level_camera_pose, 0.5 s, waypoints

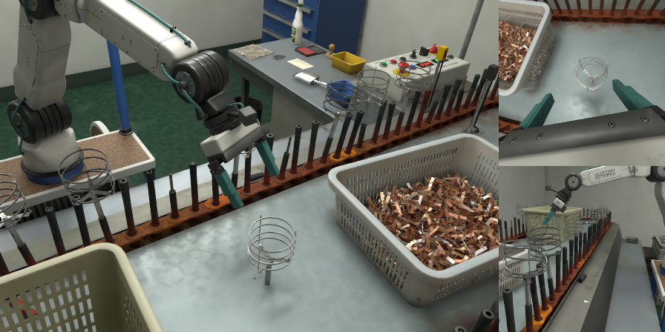R 29 502 634, 47 82 -33, -59 1 -81, 110. Camera 869, 2 59 81, 100 -3 0
R507625409547582467441501419110

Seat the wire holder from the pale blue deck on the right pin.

R506632402547582467441501419110
